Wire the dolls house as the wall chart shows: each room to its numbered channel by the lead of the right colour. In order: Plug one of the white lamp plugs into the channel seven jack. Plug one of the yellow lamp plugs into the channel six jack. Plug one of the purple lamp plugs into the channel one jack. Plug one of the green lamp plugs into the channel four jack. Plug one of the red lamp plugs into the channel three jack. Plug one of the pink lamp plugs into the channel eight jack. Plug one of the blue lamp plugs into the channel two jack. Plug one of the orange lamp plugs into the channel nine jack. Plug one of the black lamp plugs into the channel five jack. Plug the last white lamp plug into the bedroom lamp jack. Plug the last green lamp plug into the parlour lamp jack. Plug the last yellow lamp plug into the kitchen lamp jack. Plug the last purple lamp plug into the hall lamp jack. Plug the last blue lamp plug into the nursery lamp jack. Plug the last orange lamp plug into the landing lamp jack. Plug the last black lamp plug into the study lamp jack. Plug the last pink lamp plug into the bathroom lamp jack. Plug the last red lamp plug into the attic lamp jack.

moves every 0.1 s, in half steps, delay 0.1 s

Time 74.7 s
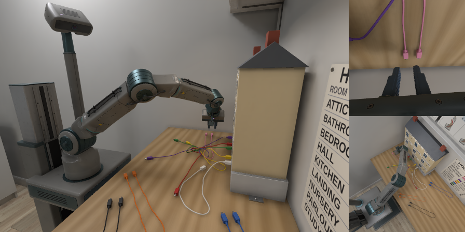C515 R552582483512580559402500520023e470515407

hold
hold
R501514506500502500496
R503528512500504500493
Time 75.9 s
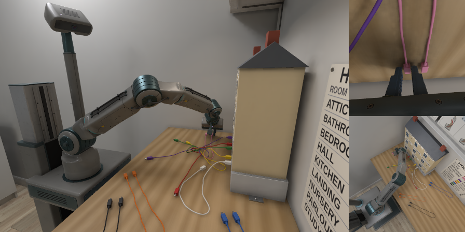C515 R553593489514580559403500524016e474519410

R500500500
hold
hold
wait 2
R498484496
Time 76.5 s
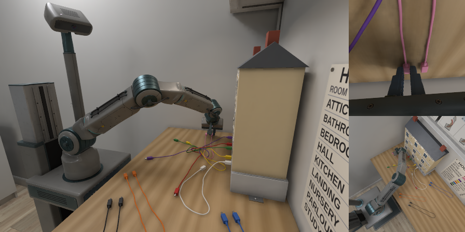C515 R553593489514580559403500524011e474519410

R497468492
R497448486
R497442484
R497448486
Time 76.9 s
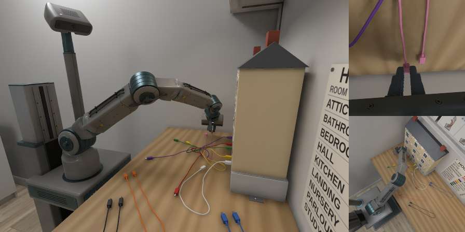C515 R553586487515580559403500524011e472516409

R497464490
R499482494
R500492498
hold
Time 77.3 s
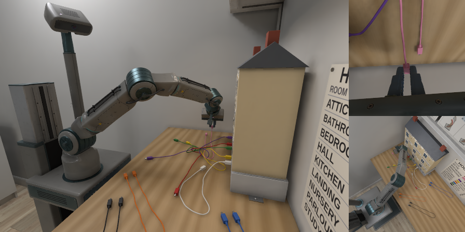C515 R552579485514580559403500524011e469513409

hold
R497500486500508500500
R493500468500516500500
R487500443500530500500
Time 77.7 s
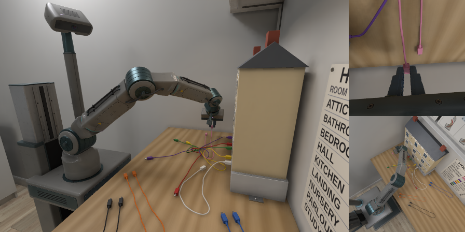C515 R552579483516580558404500527011e469512408

R485500423498540500500
R482500405498552500500
R479498393500558500500
R474500386500560500500
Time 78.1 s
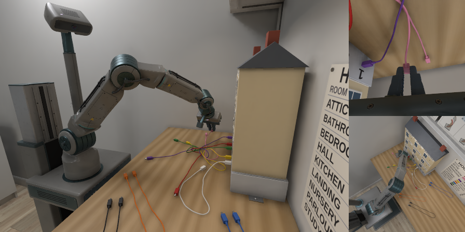C515 R549579467533580550417500555011e458502403

R474500384498562502500
R474500384498562502500
R474500384500562500500
R474500382500562500500
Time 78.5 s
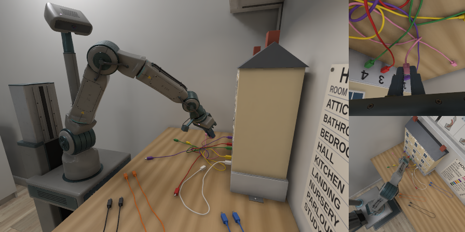C515 R543579443551580532448500585011e442489404

R472500384498562500500
R472500384498562502500
R470500384498560502500
R470500384498560500500
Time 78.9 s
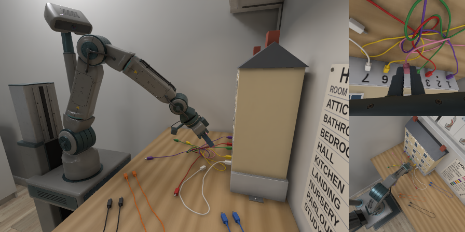C515 R538579419560580507489499599011e431483412

R474504390498558500500
R500520404498548500500
R525540420498534502500
R538546447498518502500
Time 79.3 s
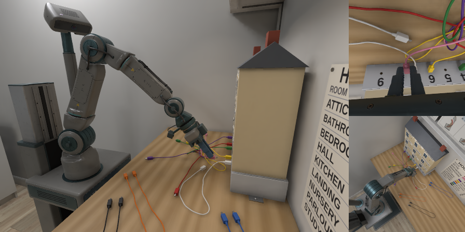C515 R535581398558580485526499597011e430481421

R534536473498508500500
R519518490
hold
R500500500
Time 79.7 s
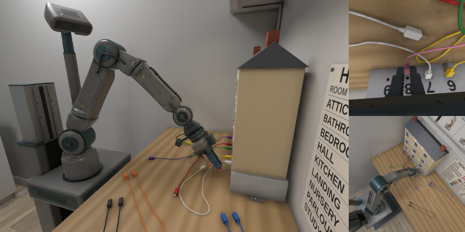C515 R540588393557580481532500595011e440486422

hold
R502500500
R510496495
R519492490
R521494490
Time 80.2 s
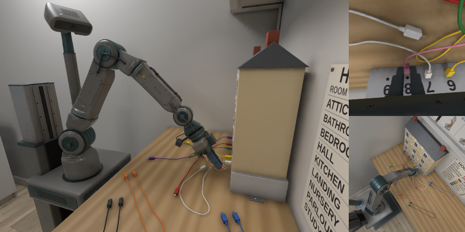C515 R541587393557580481531500595011e441486422

R520498494
R518502494
R520502494
R523502492
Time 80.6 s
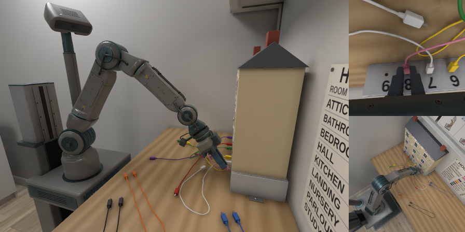C515 R545587391557580481531501595011e443488421

R527502492
R525502492
hold
hold
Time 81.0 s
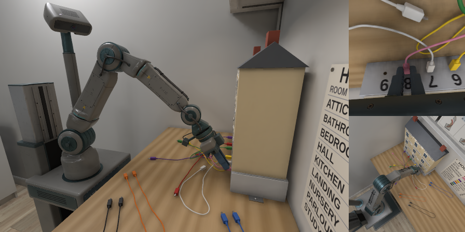C515 R547587390555581481531501595011e445489420

R508500497
R498500500
R496500500500500496500
hold
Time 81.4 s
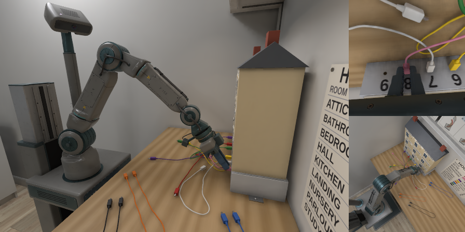C515 R547587390557580481531500595011e444489420

hold
R498500500500500500512
hold
R498498500
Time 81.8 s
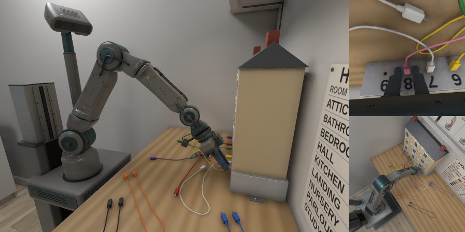C515 R546587390557580481531500595023e444488420

hold
R498496502
R484482505
R467464511
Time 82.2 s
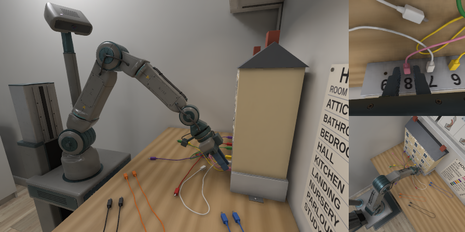C515 R546586391557580481531500595023e443488420

R434450522
R408450528500498500500
R403456518500486502500
R416464501500476504500
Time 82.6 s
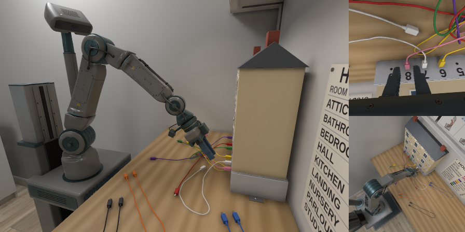C515 R531577395558580482530500595023e430481423

R452478480500468504500
R487490471500464504500
R509500463502464504500
R514500457502460504500
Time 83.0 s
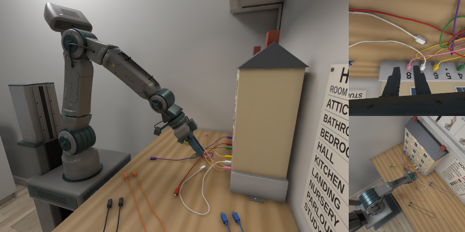C515 R523573391558581495508501600023e417478415

R515498446500450504500
R518498434500440504500
R518500428500436504500
R516498426498434502500
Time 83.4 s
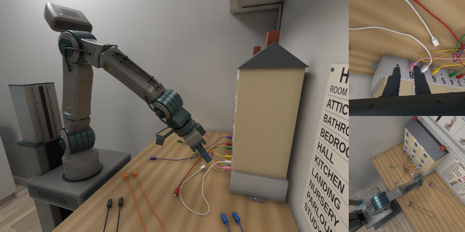C515 R526573380553583516472500596023e422481402

R516498428496434502500
R516500428496436504500
R514502429496436504500
R514500427496436502500
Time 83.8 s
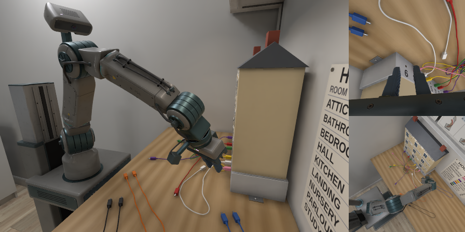C515 R529572365538585536432500573023e432492384

R514500425496436502500
R512506427496440502500
R510518435496446502500
R508532449498458500500
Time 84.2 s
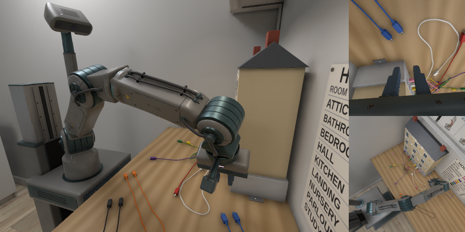C515 R532573350518587546407500537023e445510369

R506544471498476500500
R503540490498490500500
R500522498
hold
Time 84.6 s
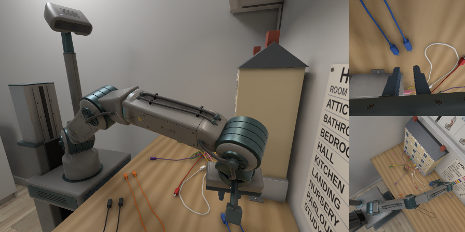C515 R532581344510588547402500522023e453523364

hold
hold
hold
R497516494500498500500
R493532487500496500500
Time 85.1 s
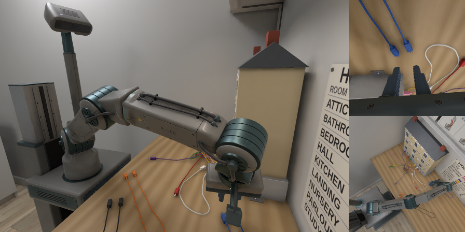C515 R532581344510588547402500522023e453524364

R488546479500496500500
R488550481500496500500
R491544493
R498534504500498500500
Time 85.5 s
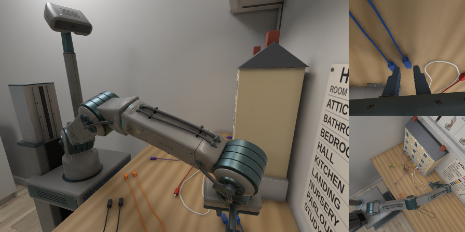C515 R530591340509588547402500519023e453527362

hold
R500506502
hold
R500500500500500500477
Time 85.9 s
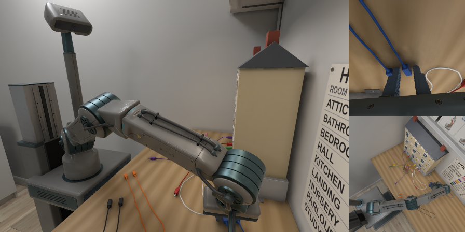C515 R530594341509588547402500518023e453528361

hold
R500500502
hold
hold
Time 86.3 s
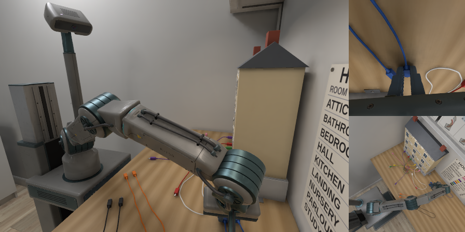C515 R530594341509588547402500518011e453528361

hold
R499478494
R495454492500502500500
R489434509496510500500
R481432538494518503500
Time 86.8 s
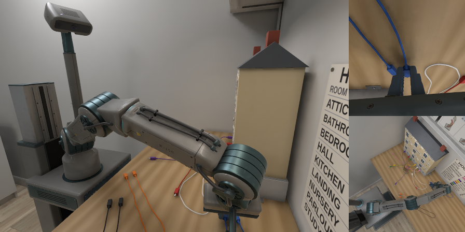C515 R530590340509588547402500519011e452527361

R476452574490528503500
R473482601488536503500e443378579
R472498617488542505500
R475500623491544507500
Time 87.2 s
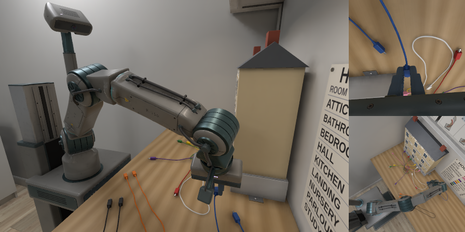C515 R526581353516590540407500537011e442506372

R481502624491546507500
R487502626493546507500
R493500627495546506500
R501500626496548504500
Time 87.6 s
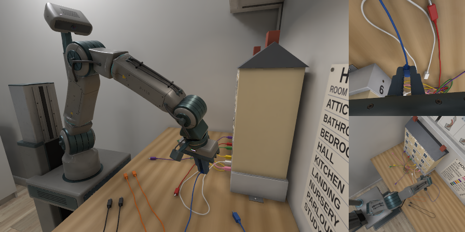C515 R522581379523593527424500565011e434489392

R509500626498548504500
R515500625500550502500
R523500622500550500500
R531498624500552498500
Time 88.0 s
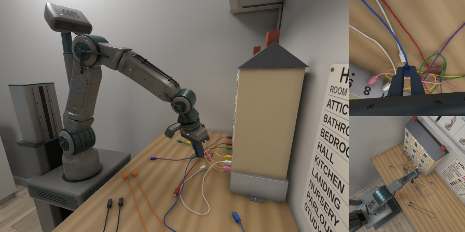C515 R524581405529594517450500587011e431483408

R541498621502552496500
R548500618501552492500
R556500614501550490500
R562500611501550488500
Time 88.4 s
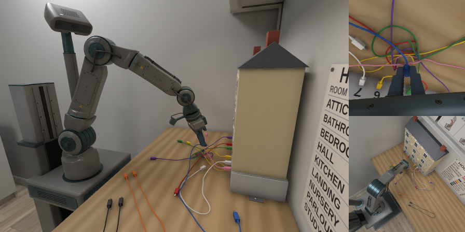C515 R532581429536593505484500599011e434483422

R571500604501550486500
R577504596499548484500
R582520571497538486500
R584536541497528490500
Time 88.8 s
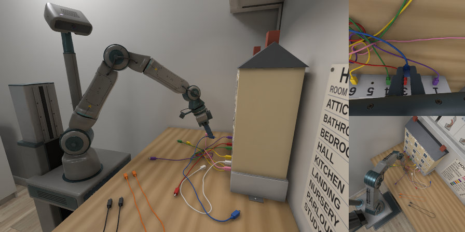C515 R546581451543590492518500598011e443489439

R571542510499516494500
R550536496
R523520492
hold
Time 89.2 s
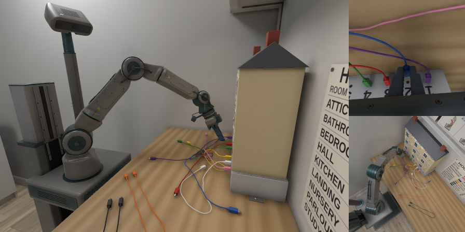C515 R560588456546587485531500595011e454500449

R500500498
hold
hold
hold
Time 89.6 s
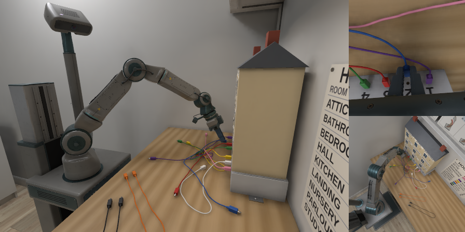C515 R561589456546587485531500595011e455501448

hold
hold
R502498498
R510492495
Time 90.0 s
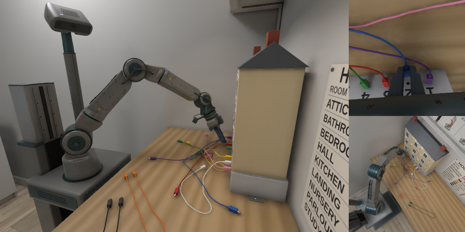C515 R561589456546587485531500595011e455501448

R517488492500500502500
R519492492
R520500494
R517502492
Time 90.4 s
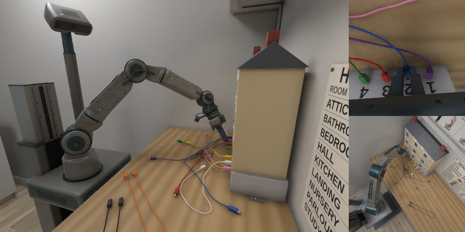C515 R564587454545588485531500595011e457502447

R517500492
R523500492
R525500492
R523500492
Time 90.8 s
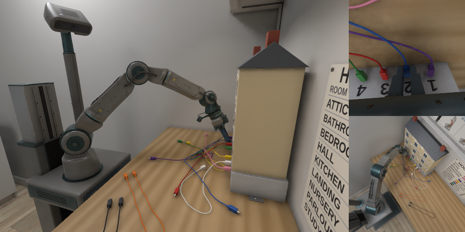C515 R566587453544588485531501595011e460505446

hold
R516500497
hold
R514500497
R506500499
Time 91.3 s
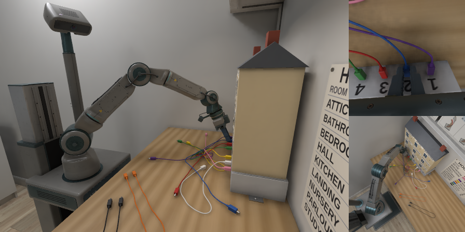C515 R567587453544589485531501595011e461506446

R498500500
R496500500
hold
hold
